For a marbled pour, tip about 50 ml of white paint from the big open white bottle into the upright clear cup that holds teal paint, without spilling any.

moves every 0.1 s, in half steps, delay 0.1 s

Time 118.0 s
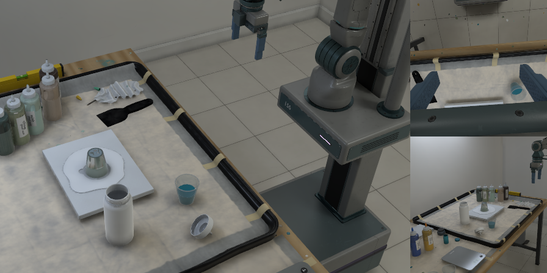C540 R543725622500600500550501413110e623653657

hold
R495502496499502498500
R490504490497506495500
R478508478492514491500
R470512467489520485500
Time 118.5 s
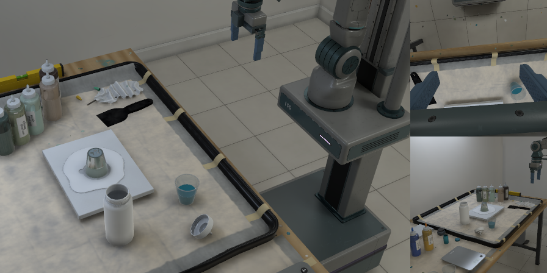C540 R542726621502600499548498412110e621653656

R462516457487524482500
R453522449484528479500
R450524443483530478500
R447526443483530478500
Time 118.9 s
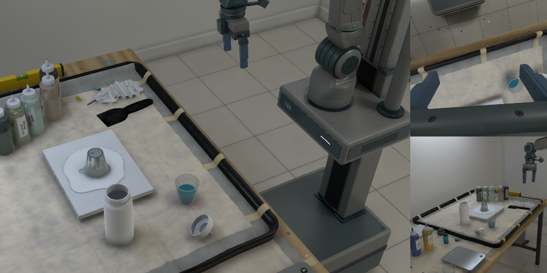C540 R534730612514598488530485406110e609654649

R446528441483530478500
R446530441483530478500
R445530439483530478500
R445532439483532478500
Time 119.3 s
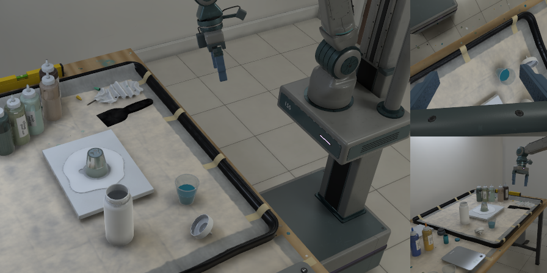C540 R523735600525593474507471404110e592658641

R445532439483532478500
R442534438483530478500
R442534438481530479500
R442536438481532479500
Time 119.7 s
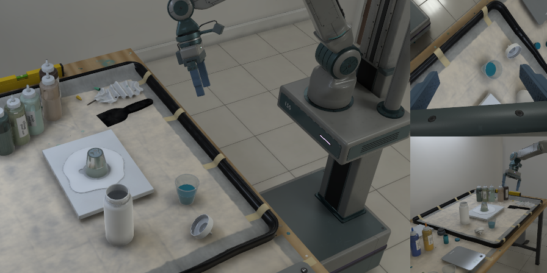C540 R512742587532585457481462410110e577666635

R443534440483532478500
R443536440483532478500
R443536440483530478500
R446536441483530478500
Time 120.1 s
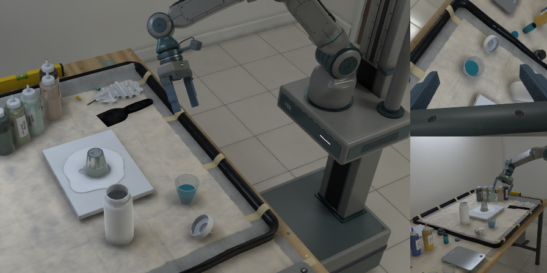C540 R500749575533573441456457421110e563676631

R447536443483532478500
R448536444483532478500
R448534444483532478500
R449534446483532478500
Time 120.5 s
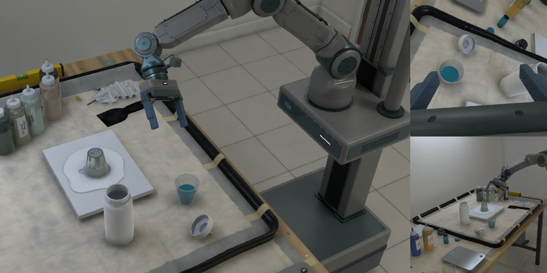C540 R490757564530561426434457438110e552686629

R452534447483532478500
R454534450481532479500
R454532450481532479500
R456532454483532478500
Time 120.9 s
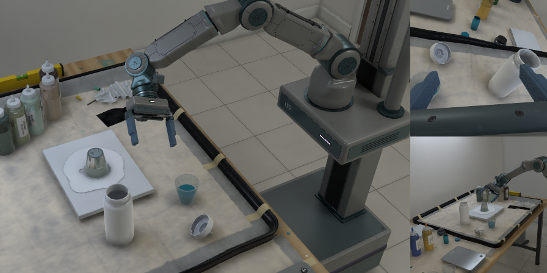C540 R480764553521547414416463459110e545697627

R459530456483530478500
R463530459484530479500
R464528461484532479500
R467526461485532477500
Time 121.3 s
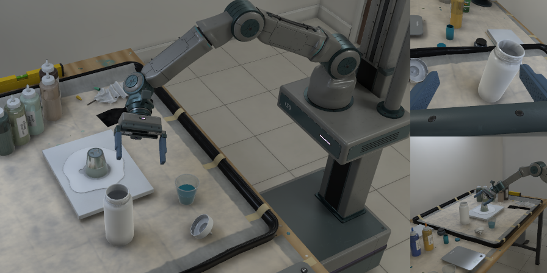C540 R472770544508535407405473482110e540705626

R472524466485532477500e491524489
R473522469483530478500
R478520473484530479500
R483518478485526481500
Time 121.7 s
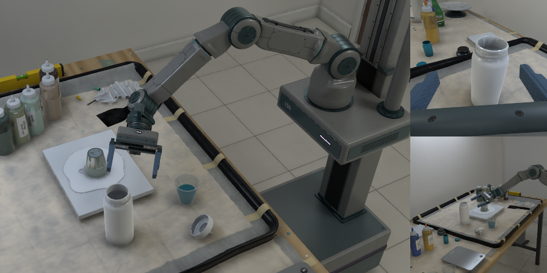C540 R467775537492524403401489505110e538711624

R488512484488522484500
R494508490491516489500
R497504495496510493500
hold
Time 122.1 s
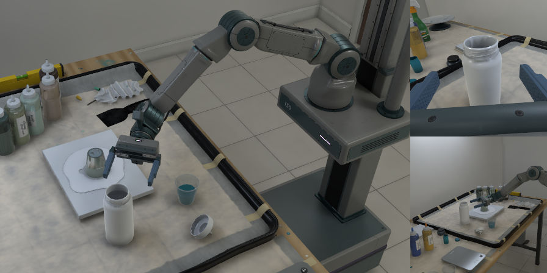C540 R465777534481518403402499519110e537713624

R499500498
hold
hold
R497502495
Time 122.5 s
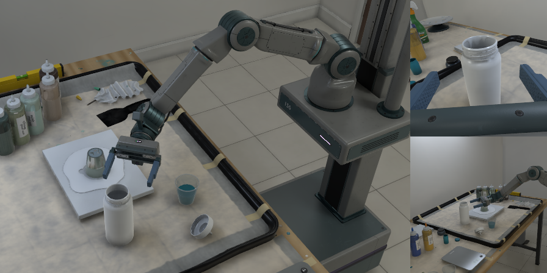C540 R464777533480518404402500520110e537713624

R495506487
R491516475
R489524467
R488534454
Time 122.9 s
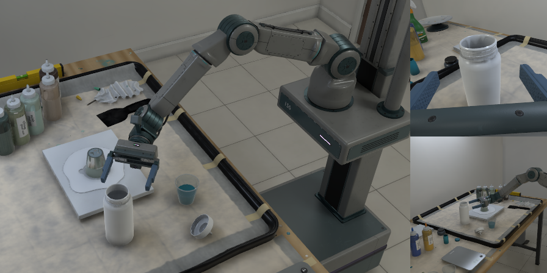C540 R463779530480518404402500520110e536715623

R488536445
R487532443
R489522447498500501492
R489514456
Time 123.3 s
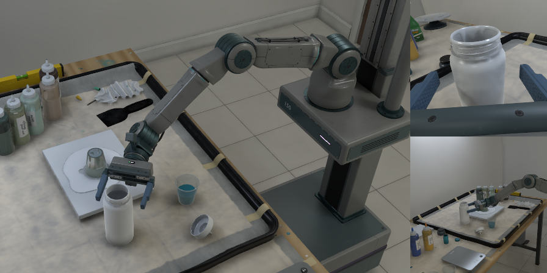C540 R461786520481518404402500520110e535727616

R491508464500502500482
R493502474
R496500481
hold
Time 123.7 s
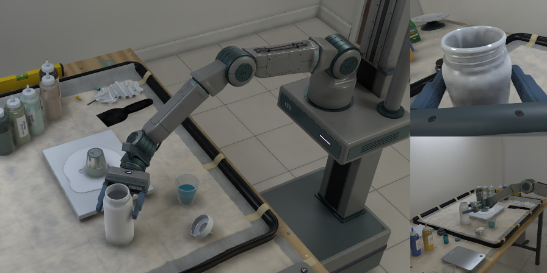C540 R459787513480518404402500520086e536734612

hold
hold
R500498500500500500477
hold
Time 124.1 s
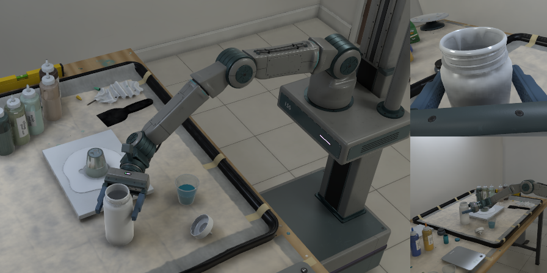C540 R459788512480518404402500521086e536736611

hold
hold
hold
hold
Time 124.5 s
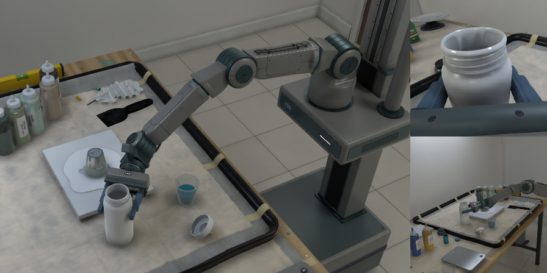C540 R459787512480518404402500520073e536736611

R500490500
R500478500
R500456500
R503444501
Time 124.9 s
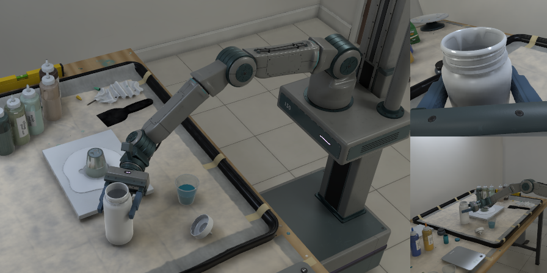C540 R459785512480518404402500521073e536734611

R501448502
R500462500
R500482500
hold
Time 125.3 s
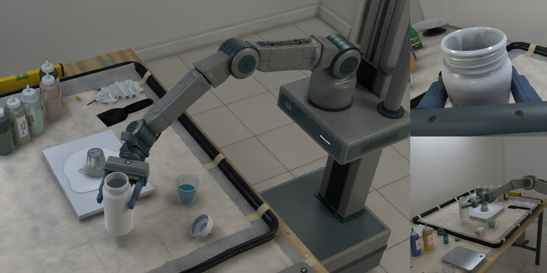C540 R459777512480518404402500521073e537728612

R501498502
hold
hold
hold
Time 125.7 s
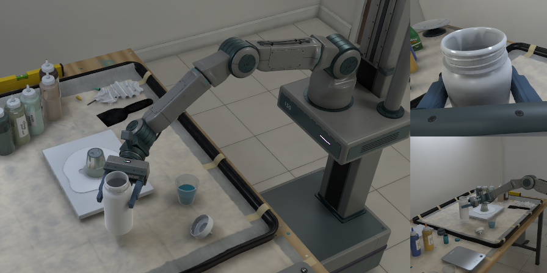C540 R459776512480518404402500521073e537727612

R504498507498496501500
R508498514498490501500
R513498527500484500500
R516496537500480500500
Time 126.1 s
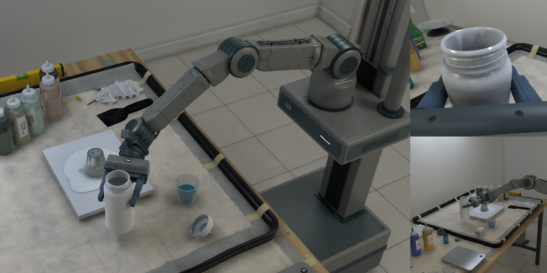C540 R460776514484517403401500516073e537728613

R527494549501474506500e496488521
R538494555503470514500e497480520
R544492558505470520500
R548492558505472525500
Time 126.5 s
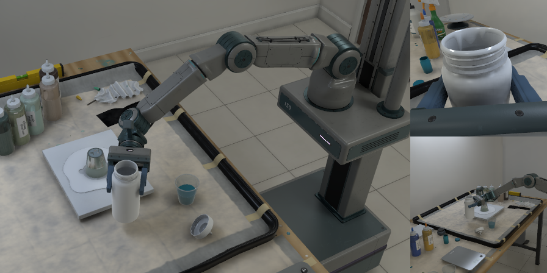C540 R466776523500519402400494499073e536725616

R548492553505472529500
R549494551504474532500
R546498545502476533500
R545500544501478534500
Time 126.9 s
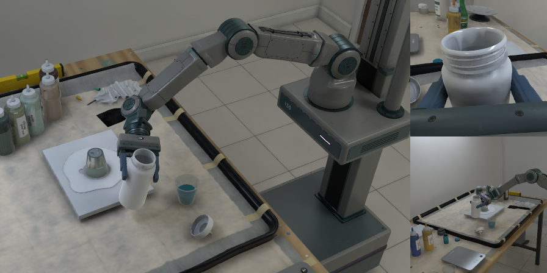C540 R475775534514523404405476481073e536718621

R542500538500480537500
R540502535498482538500
R537506530498486538500
R534510527498488538500
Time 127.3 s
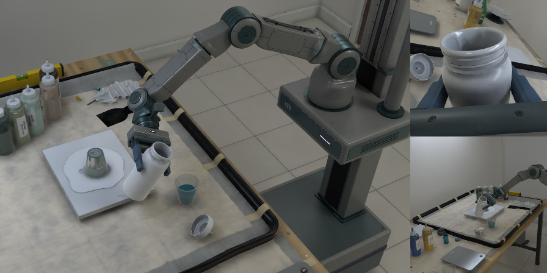C540 R483776542520527406417453469073e538710625

R529510523497490536500
R524510519495492535500
R519512513497494531500
R514510508497496527500
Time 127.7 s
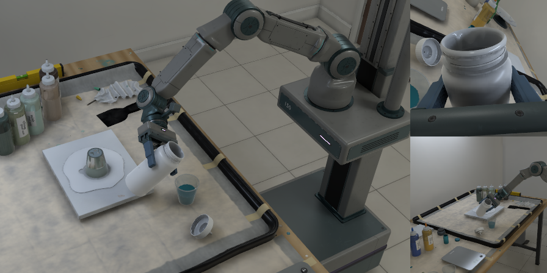C540 R488778546519529406433434466073e539705627

R509508504497498520500
R504506503498500513500
R501502502499500507500e503498494
hold
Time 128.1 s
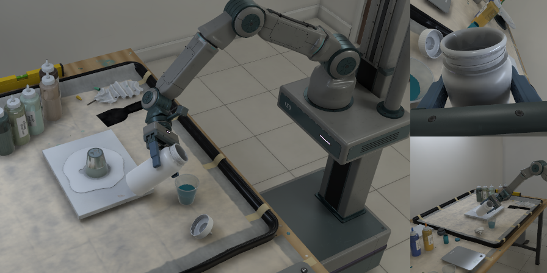C540 R490780547517530406442426466073e540703628

hold
hold
hold
hold
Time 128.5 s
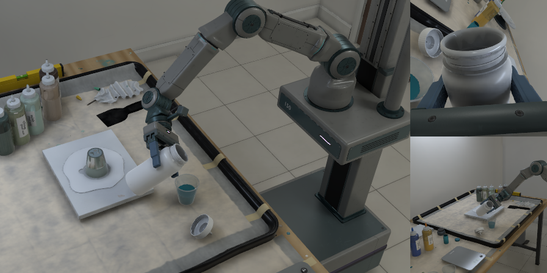C540 R490780547517530406442426466073e540703627

hold
R503500501498500505500
R503504501498500513500
R503508501497500520500
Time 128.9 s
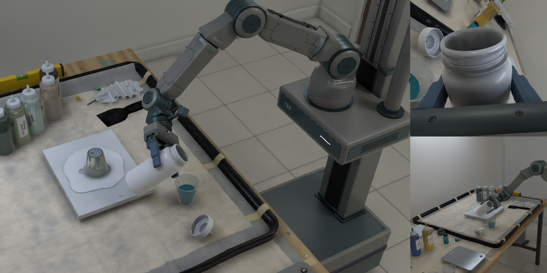C540 R490780547516530406444425466073e541703627

R501514502497500527500
R498516501496500530500
R496514500495500532500
R496508500495500532500
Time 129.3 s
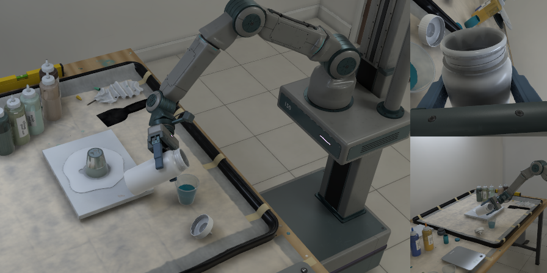C540 R490783547511530405458415468073e540703628

R498502501495500532500
R501496502497502527500
R501496502497502523500
R501494502497500520500
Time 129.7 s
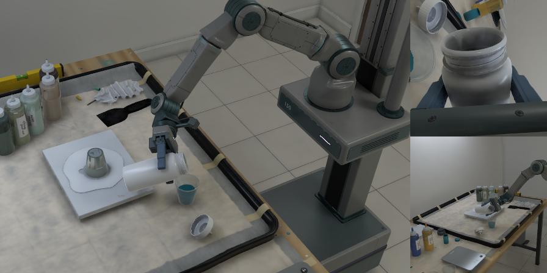C540 R490784547505529404476407471073e540702629

R501496502496500518500
R503494501496500518500
R503496501498500517500
R502498499499500514500
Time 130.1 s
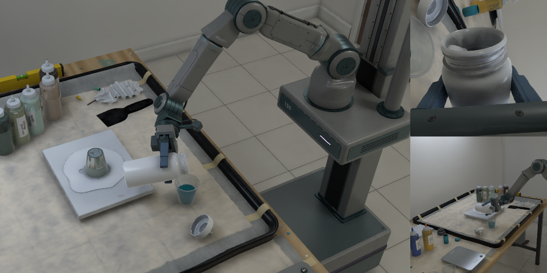C540 R490783547501527404487405473073e541701630

R502498499499500510500
hold
hold
hold
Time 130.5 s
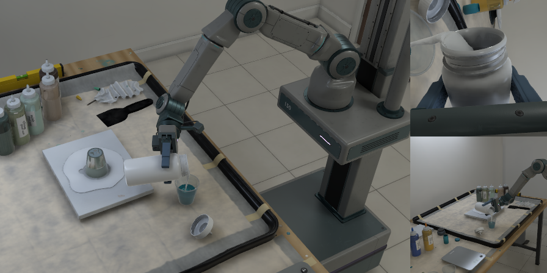C540 R490783547500527404492404473073e541701630

hold
hold
hold
hold
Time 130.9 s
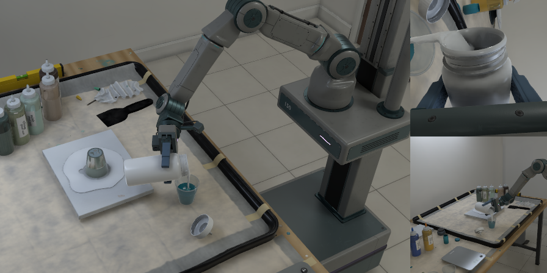C540 R490783547500527404492404473073e541701630

hold
hold
hold
hold
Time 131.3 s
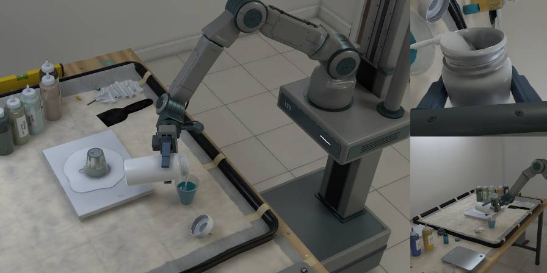C540 R490783547500527404492404473073e541701630

hold
hold
hold
hold
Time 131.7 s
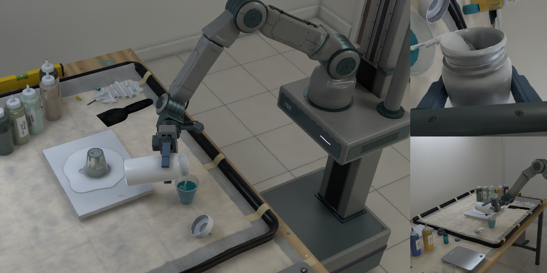C540 R490783547500527404492404473073e541701630

hold
hold
hold
hold
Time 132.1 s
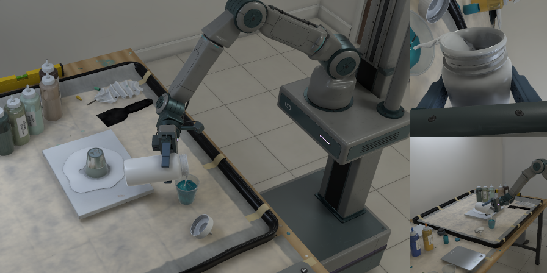C540 R490783547500527404492404473073e541701630

hold
hold
hold
hold
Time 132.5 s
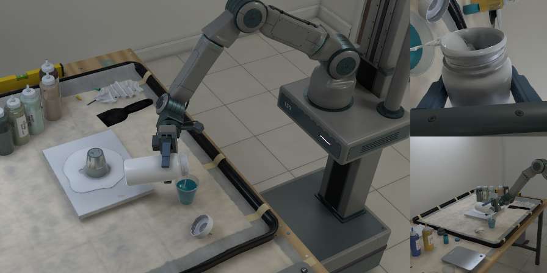C540 R490783547500527404492404473073e541701630

R498500501501500490500
R498500501502500478500
R498502501504498470500
R500502500505500468500
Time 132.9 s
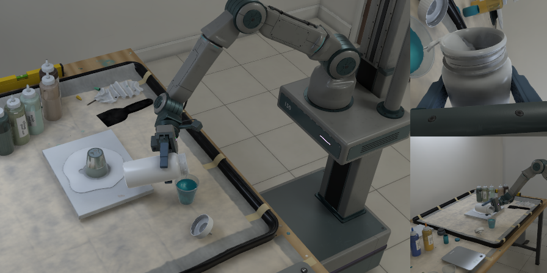C540 R490783547503527404483405473073e541701630

R503502501505500468500
R507498501504500470500
R508490502503500473500
R508484502502500476500
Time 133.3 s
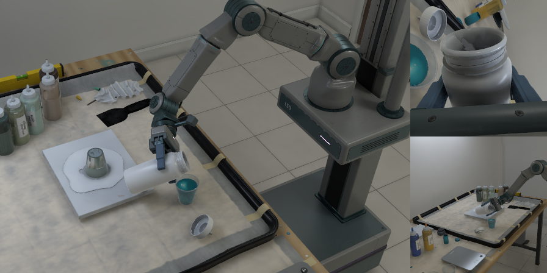C540 R491784547509530405462413469073e540703629

R508484502503500477500
R508484502503498480500
R505486502502498483500
R501488502501500486500
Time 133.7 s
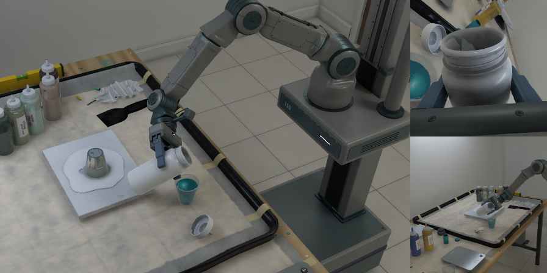C540 R492781547515530406449421467073e541702629

R498492501501500490500
R497494499501500493500
hold
R500496500
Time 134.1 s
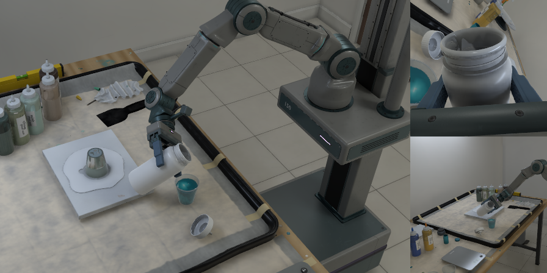C540 R492780547517530406443425466073e541702629

hold
hold
hold
R500500500500500500500
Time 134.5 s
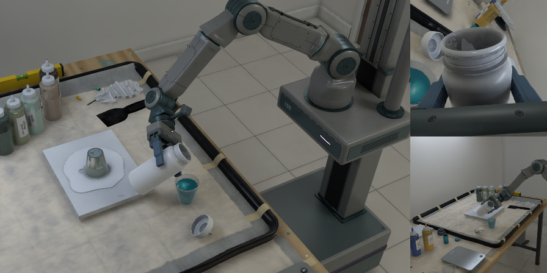C540 R492779547517530406443425466073e541702629

R500498500501500497500
R497496499502500495500
R495492498503500489500
R491488496502502483500
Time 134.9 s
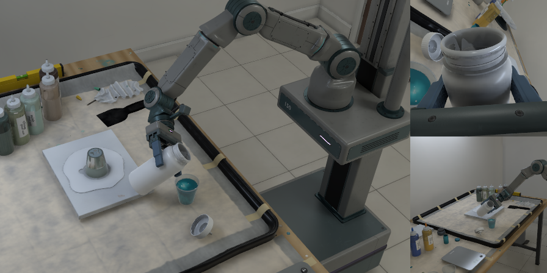C540 R492779547517530406440428466073e541702629

R483484491501504474500
R476482486503506469500
R470484480503508464500
R467488475505512463500
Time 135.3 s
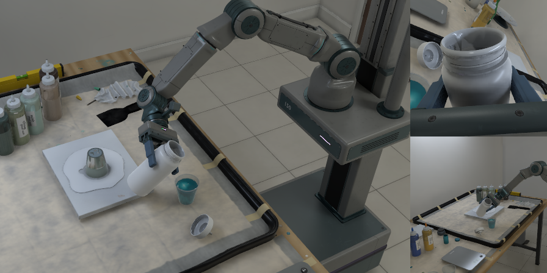C540 R488776545520529406426441466072e540704628

R464490472502514462500
R459490468500516463500e490534478
R457494464498518464500
R455498456499520466500
